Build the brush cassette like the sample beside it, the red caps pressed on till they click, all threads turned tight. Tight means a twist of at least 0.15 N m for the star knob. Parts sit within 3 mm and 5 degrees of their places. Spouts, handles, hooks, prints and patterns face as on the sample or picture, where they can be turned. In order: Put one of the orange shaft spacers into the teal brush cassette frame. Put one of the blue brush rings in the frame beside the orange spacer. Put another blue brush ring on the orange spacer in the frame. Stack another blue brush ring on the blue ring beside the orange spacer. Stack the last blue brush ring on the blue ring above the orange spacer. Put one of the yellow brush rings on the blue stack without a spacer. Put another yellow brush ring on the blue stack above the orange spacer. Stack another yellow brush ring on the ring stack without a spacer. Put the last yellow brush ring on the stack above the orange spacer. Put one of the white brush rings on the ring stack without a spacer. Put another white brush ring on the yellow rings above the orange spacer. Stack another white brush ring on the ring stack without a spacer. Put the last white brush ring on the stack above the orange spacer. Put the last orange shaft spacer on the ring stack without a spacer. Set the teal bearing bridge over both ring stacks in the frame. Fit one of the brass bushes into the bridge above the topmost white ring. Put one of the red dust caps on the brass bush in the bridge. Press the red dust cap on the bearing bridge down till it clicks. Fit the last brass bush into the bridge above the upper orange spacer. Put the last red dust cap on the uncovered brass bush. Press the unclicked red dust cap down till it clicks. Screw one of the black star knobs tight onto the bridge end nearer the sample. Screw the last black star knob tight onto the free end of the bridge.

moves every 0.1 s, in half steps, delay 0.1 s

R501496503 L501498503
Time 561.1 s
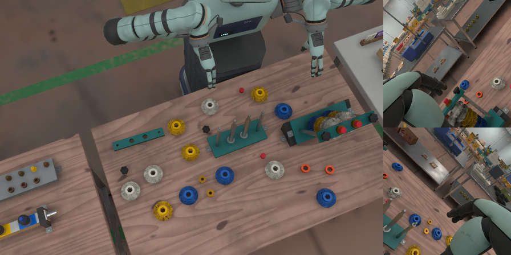C567 R510781421500600500526500403081t513490603i518589604m503590605e437767454 L592777428500600500474500597080t513510603i518411604m503410605e644762488

R501498503
R504500506503498497500
R510504508507496494500
R515510512513496490500
R519514516519494484500
R525514523523492479500
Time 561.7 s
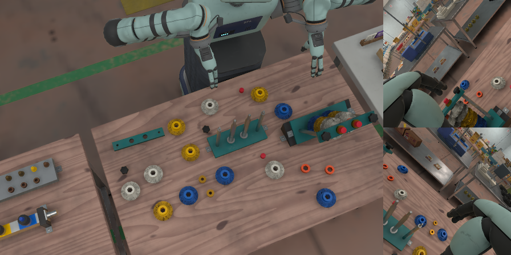C567 R513783422504600506528504404081t513490603i518589604m503590605e437768454 L592777428500600500474500597080t513510603i518411604m503410605e644762488

R531514529530492473500
R537512536536492467500e491516496
R540504541544494464500e491518495
R542494546551496458500
R544482547557500452500
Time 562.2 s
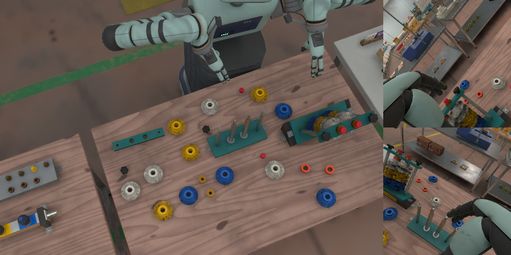C567 R522786432529588537539525411081t513490603i518589604m503590605e434773452 L592777428500600500474500597080t513510603i518411604m503410605e644762488

R543464545565506448500 L499496502
R537448538574510447500
R529430524582514444500
R522414504591520443500
R510406480599524444500
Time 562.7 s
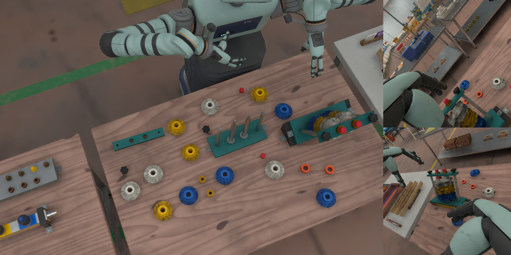C567 R534773443563527573553554434081t513490603i518589604m503590605e431780451 L592777428500600500474500597080t513510603i518411604m503410605e643762488

R497406452605528446500e482532502
R483412423610532448500e484532502
R470426394617536449500e485528505
R459446368622538451500
R449470349624538452500
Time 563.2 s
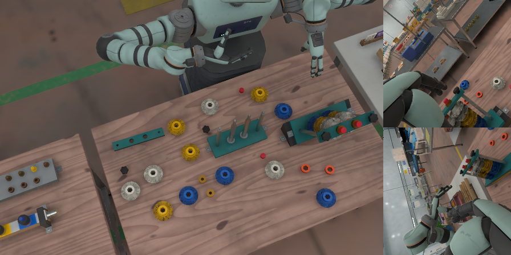C567 R532747425568433529573566481081t513490603i518589604m503590605e426788453 L592777428500600500474500597080t513510603i518411604m503410605e643762488

R442500340628540453500
R438534341629542456500
R437564358624540458500
R441586382615536463500
R448600413609534467500e511518476
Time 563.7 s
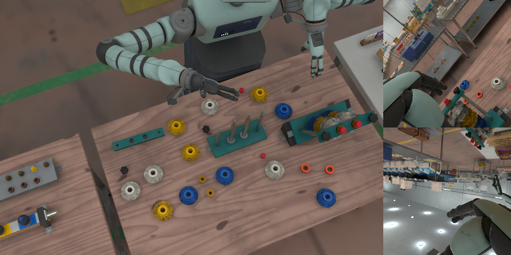C567 R515752379527443423595530511081t513490603i518589604m503590605e425793451 L592777428500600500474500597080t513510603i518411604m503410605e643762488

R455608444603530472500e512524475
R463612468597528478500e512526475
R471606491588524483500e511522478
R476592508579520486500e512518479
R482580519568516490500e509520482
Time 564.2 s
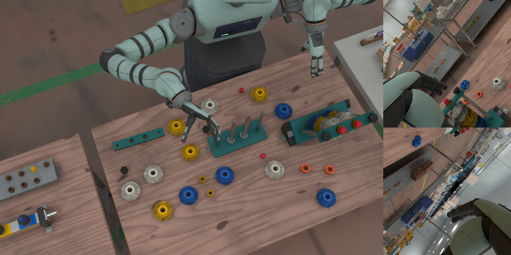C567 R502785363498529404600500497081t513490603i518589604m503590605e427798446 L592777427500600500474500597080t513510603i518411604m503410605e643762488

R484570526560512495500e508518484
R487556527551510496500e507518488
R490542526540508496500e506512490
R493530523530506499500e505510491
R495518517521504502500e510512487
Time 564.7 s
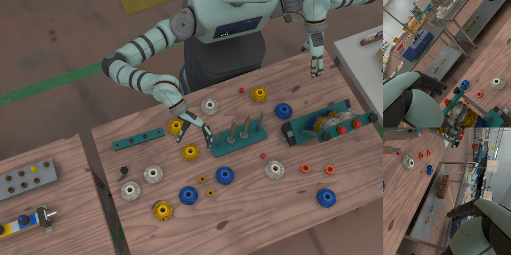C567 R498805370492574433599498485081t513490603i518589604m503590605e428802444 L592777428500600500474500597080t513510603i518411604m503410605e643762488

R498510512513502501500
hold
R500496504502500501500
hold
R501496503
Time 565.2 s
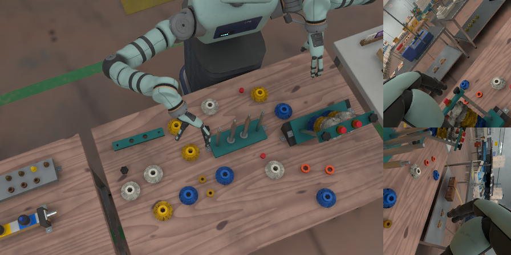C567 R497808373490581442599500483081t513490603i518589604m503590605e429803443 L592777428500600500474500597080t513510603i518411604m503410605e643762488

hold
hold
R501496503
R500494504
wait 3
R501496503 L501510496501498498500t500496501i500504501m500504500
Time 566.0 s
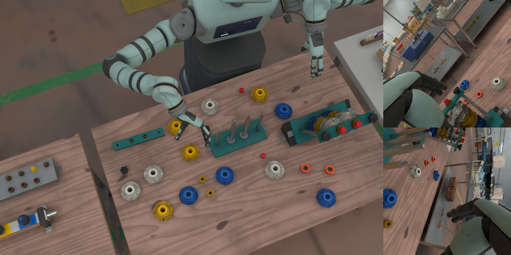C567 R497808373490581442599500483081t513490603i518589604m503590605e429803443 L592777428500600500474500597080t513510603i518411604m503410605e643762488

L501524486500498496500t500490501i500510501m500510500
L502546468501496492500t500489501i500513501m500512500
L502566456503492486500t500488500i500512500m500512500
L501578447502490484500t500496500i500501500m500501500
R501496503 L499584442502492484500t501482500i500510500m500506500
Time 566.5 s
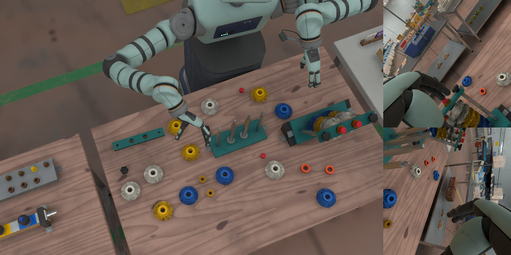C567 R497808373490581442599500483081t513490603i518589604m503590605e429803443 L592789419508600502469500595059t513497605i518426606m503424605e642765483

L500584440502492484500t500497500i500503500
L502584439503492482500t500499500
L502584439505492483500
L501584438504492484500e459552439
L503584437502492484500e459560441
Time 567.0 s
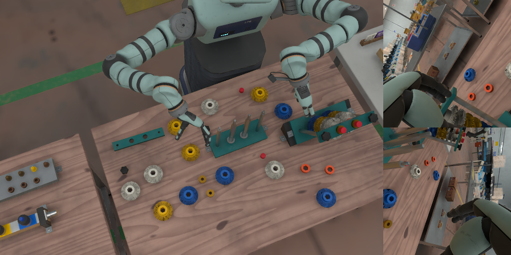C567 R497808373490581442599500483081t513490603i518589604m503590605e429803443 L593813402524597508462501592050t513492605i518429606m504429605e634774468

L507586438502492484500
L512586440504492484500
L517586444504494484500
L524588449505494483500
L529590453505494483500
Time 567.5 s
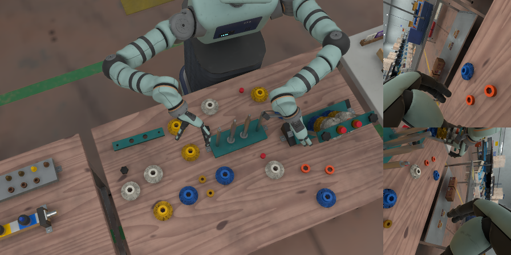C567 R497808373490581442599500483081t513490603i518589604m503590605e429803443 L596838385538591516455503589050t513492605i518429606m504429605e622790455

L533590455504494484500
L534590457504494484500
L532586463504494484500
L529578470503496486500
L520558482502498490500
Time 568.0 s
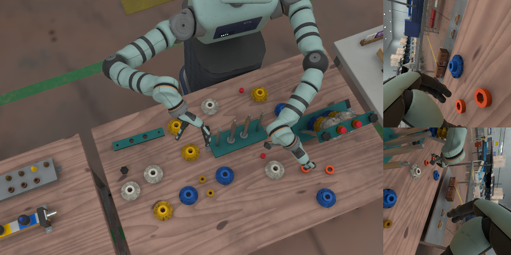C567 R497808373490581442599500483081t513490603i518589604m503590605e429803443 L605863373550583524450505587050t513492605i518429606m504429605e609810448

L512536492500500494500
L506514500500500496500
L503500503
hold
hold
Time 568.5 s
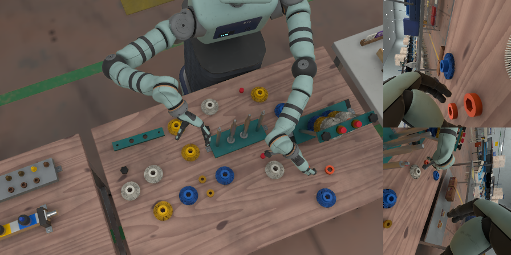C567 R497808373490581442599500483081t513490603i518589604m503590605e429803443 L607870370553581525450506586050t513492605i518429606m504429605e601818447

hold
hold
L502494507
L503494510
L503494510
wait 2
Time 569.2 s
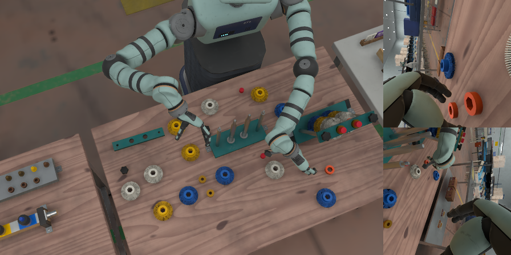C567 R497808373490581442599500483081t513490603i518589604m503590605e429803443 L607870371554581525450507586050t513492605i518429606m504429605e602818447

L502504505
L503514503
L504524501
L502532501
L501528503
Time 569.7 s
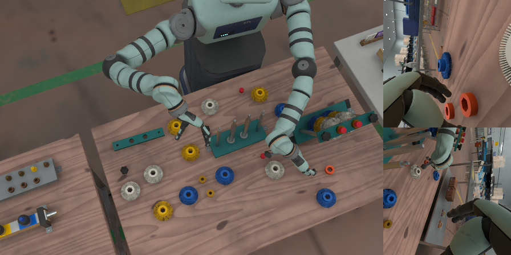C567 R497808373490581442599500483081t513490603i518589604m503590605e429803443 L607874370553581525450506586050t513492605i518429606m504429605e601820447

L500518504
L502506505
L502500505499500502500
hold
hold
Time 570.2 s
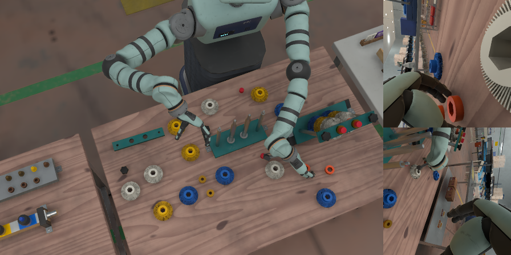C567 R497808373490581442599500483081t513490603i518589604m503590605e429803443 L607878370553581525450506586050t512492605i518429606m504429605e597824448

L503496508
L503492508
Lt502494500i500504500m500503500
Lt501488499i500508499m500505499
Lt500501500i500499500m500499500
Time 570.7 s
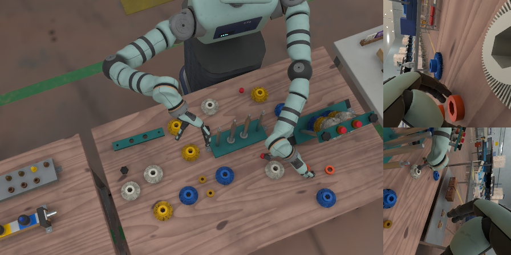C567 R497808373490581442599500483081t513490603i518589604m503590605e429803443 L607878370553581525450506586049t513491605i518430606m504429605e598823448

hold
hold
L502496505m500499500
Lt502486500i500510500m500504500
Lt502486500
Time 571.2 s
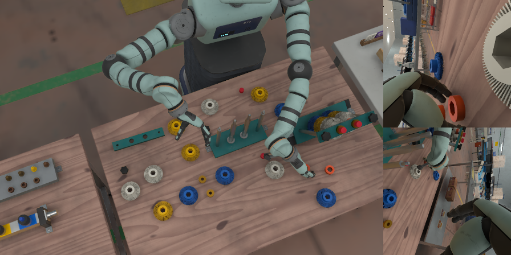C567 R497808373490581442599500483081t513490603i518589604m503590605e429803443 L607878370553581525450506586050t513491605i518429606m503429605e598823448

Lm500504500
Lt501494499
Lt501492498i500505499
Lt501489497i500508498
Lt501488497i500509498
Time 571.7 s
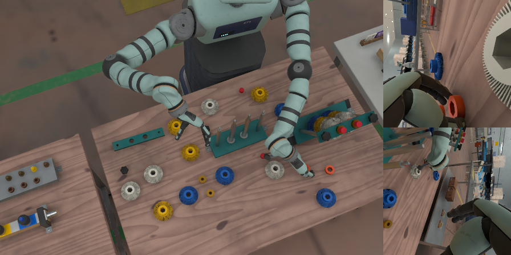C567 R497808373490581442599500483081t513490603i518589604m503590605e429803443 L607878370553581525450506586032t514480605i518436606m504433605e598823448

Lt501487497
Lt501485496
hold
hold
L500482506500502500500
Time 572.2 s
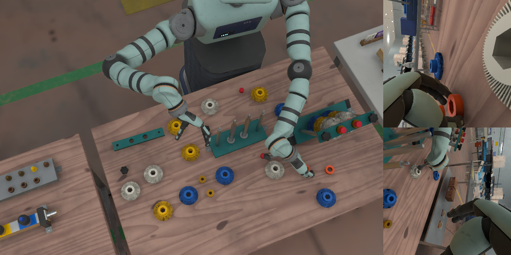C567 R497808373490581442599500483081t513490603i518589604m503590605e429803443 L607878370553581525450506586030t514477604i519434606m504433605e598823448

L496466505500506500500
L479448498500514500500
L460432493500524500500e503456497
L446422490500532500500
L440420488500536500500
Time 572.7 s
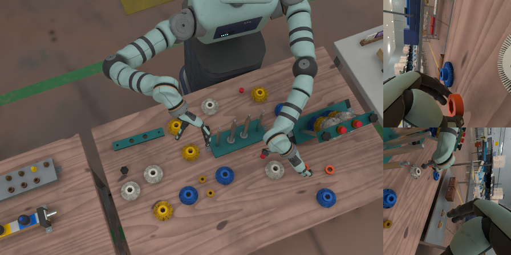C567 R497808373490581442599500483081t513490603i518589604m503590605e429803443 L602868368556581519460506591030t514476604i519434605m504433605e602816447

L440422489500536500500
L442424495500536500500
L442426501501536503500
L441426509499536502500
L444428517500536500500e508456507
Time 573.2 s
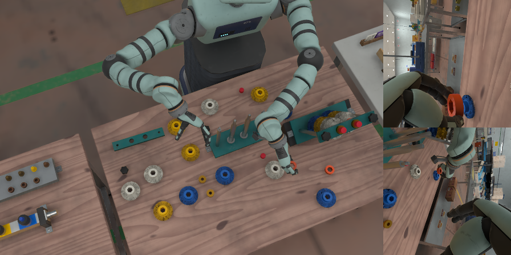C567 R497808373490581442599500483081t513490603i518589604m503590605e429803443 L585847364559581499493506600030t514476604i519434605m504433605e603803448

L443432525500534500500
L445438532500534500500
L446444539500536500500
L446450545502536501500
L444460549502536501500
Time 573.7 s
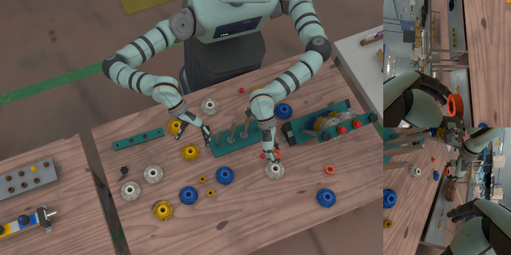C567 R497808373490581442599500483081t513490603i518589604m503590605e429803443 L569830370555580479528506596030t514476604i519434605m504433605e608791451

L443468553499536502500
L444476555499534502500
L447486559502534501500
L449492560502536501500
L449498560502536501500
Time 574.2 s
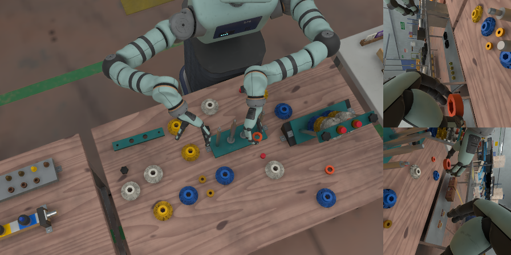C567 R497808373490581442599500483081t513490603i518589604m503590605e429803443 L553822384545580461559506581030t514476604i519434605m504433605e613787453

L452500558502534501500
L455502555502532501500
L460504549502530501500e504504500
L471502536500522500500
L483502521500514500500
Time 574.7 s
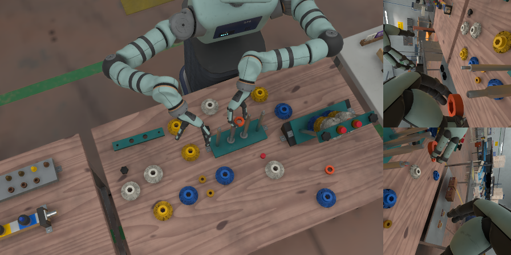C567 R497808373490581442599500483081t513490603i518589604m503590605e429803443 L539823398530581450581506558030t514476604i519434605m504433605e616787454

L494500510
L500498506
hold
hold
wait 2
L502498501
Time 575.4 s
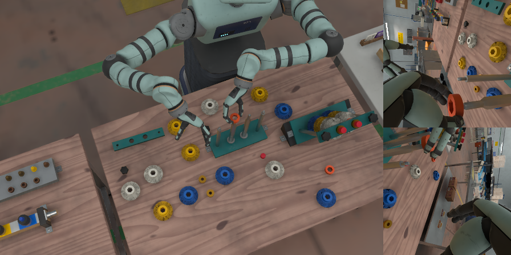C567 R497808373490581442599500483081t513490603i518589604m503590605e429803443 L536823401527581448585506553030t514476604i519434605m504433605e616787454

L500498500
hold
hold
hold
L506508502499498502500
L507524503499496502500
